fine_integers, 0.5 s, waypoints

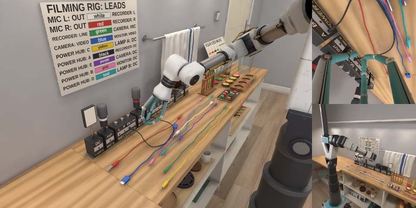R 557 -76 89, 36 23 -90, -52 86 1, 14, tips 0 -26 199, 6 3 200, -6 4 200. Base. Camera 48 555 600, 52 -72 -46, -81 -59 0
55748,-7636,8902,-7271,26119,1759,1384,0,-2635,19946,602,314,20017,-580,360,19976,0,0,0

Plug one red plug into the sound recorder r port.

54048,8189,8181,-18402,22684,3265,1316,0,-2592,19869,545,304,19995,-529,350,19953,-7,5,-2
